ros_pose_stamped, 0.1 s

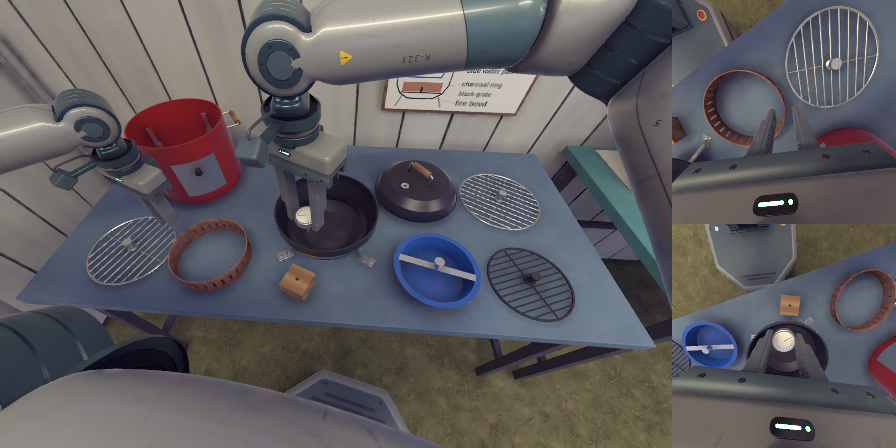R 394 158 223, 0 0 -100, 24 97 1, 40. L 384 503 98, 0 0 -100, 18 98 0, 30. Camera 126 25 580, 59 17 -79, 28 -96 0
right_pose: {position: {x: 0.3941, y: 0.1582, z: 0.2235}, orientation: {x: 0.121, y: 0.993, z: 0.003, w: 0.001}}
right_gripper: {position: 0.0403}
left_pose: {position: {x: 0.3836, y: 0.5028, z: 0.0983}, orientation: {x: -0.088, y: -0.996, z: -0.002, w: 0.000}}
left_gripper: {position: 0.0302}

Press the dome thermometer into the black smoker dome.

right_pose: {position: {x: 0.4512, y: 0.1244, z: 0.2335}, orientation: {x: 0.160, y: 0.987, z: 0.002, w: 0.001}}
right_gripper: {position: 0.0304}
left_pose: {position: {x: 0.3838, y: 0.5029, z: 0.0985}, orientation: {x: -0.088, y: -0.996, z: -0.002, w: 0.000}}
